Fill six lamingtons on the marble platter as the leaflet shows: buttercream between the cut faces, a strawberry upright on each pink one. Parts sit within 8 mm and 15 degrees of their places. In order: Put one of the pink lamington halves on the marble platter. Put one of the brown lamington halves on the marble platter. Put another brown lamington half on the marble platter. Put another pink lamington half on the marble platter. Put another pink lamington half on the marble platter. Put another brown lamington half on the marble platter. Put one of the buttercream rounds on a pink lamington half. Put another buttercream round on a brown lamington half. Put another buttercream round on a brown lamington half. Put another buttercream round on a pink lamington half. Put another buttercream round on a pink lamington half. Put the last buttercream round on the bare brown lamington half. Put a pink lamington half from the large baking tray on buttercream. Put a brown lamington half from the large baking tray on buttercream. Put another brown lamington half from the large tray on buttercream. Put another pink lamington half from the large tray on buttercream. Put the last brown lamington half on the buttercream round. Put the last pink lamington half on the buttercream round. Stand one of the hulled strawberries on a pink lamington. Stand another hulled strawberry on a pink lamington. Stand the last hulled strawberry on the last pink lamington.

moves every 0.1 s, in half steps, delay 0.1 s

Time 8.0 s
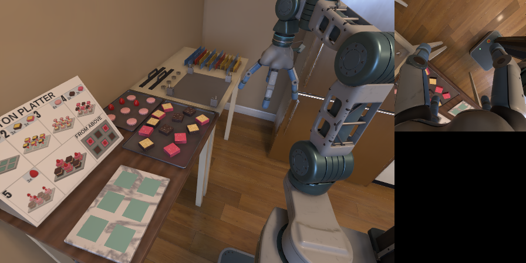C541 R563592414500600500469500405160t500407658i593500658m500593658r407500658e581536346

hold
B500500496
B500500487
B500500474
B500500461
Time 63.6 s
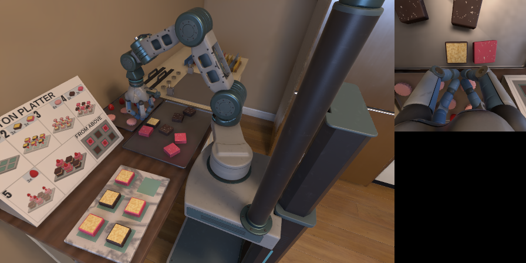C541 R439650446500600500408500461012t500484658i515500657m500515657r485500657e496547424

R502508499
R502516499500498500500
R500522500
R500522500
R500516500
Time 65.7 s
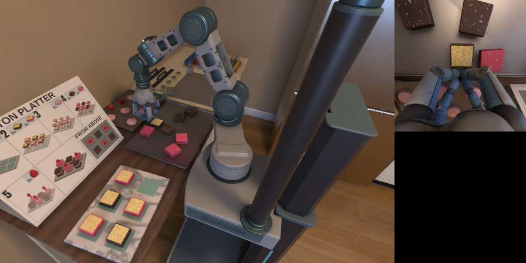C541 R445652448500600500408500460012t500485657i515500657m500516657r484500658e500546425

R500490500
hold
hold
R506500499500504500500t500488500i512500500m500512500r488500500
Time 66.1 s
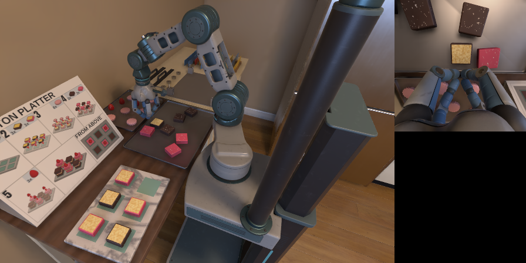C541 R445649448500600500408500460012t500485657i515500657m500516657r484500658e501545424

R511498496500508500500t500476500i524500500m500524500r477500500
R519494494500514500500t500471500i530500500m500529500r471500500
R523492492500518500500m500522500
R524492489500522500500
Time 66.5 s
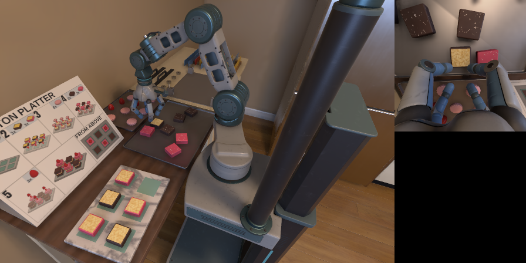C541 R448648447500600500406500467061t500459658i539500658m500539658r461500658e503544423

R522490490500524500500
R523492492502524499500
R523496492500524500500r499500500
R523504492500522500500
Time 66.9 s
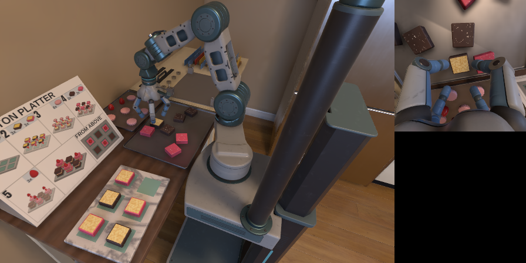C541 R453646445500600501401500483074t500453658i547500658m500547658r454500658e508542421

R521508493500518500500
R515510494500512500500
R509508495
hold
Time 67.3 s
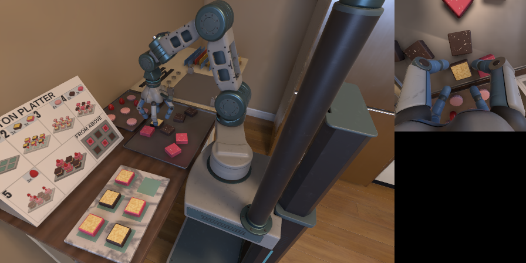C541 R457648443500600501400500495075t500453658i547500658m500547658r454500658e511541420

hold
hold
R502514499499502498500
R502526499
R502532499
